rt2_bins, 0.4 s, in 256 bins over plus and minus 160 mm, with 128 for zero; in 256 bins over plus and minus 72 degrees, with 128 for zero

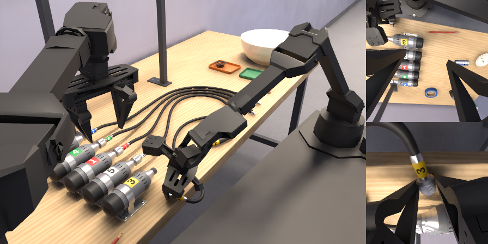R 292 31 15, 35 14 -93, -38 93 0, 24. L 303 186 284, 1 4 -100, 0 100 4, 66. Camera -145 470 613, 57 -63 -53, -75 -66 0

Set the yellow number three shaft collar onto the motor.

0 135 119 143 123 128 158 202 128 128 128 128 128 128 0
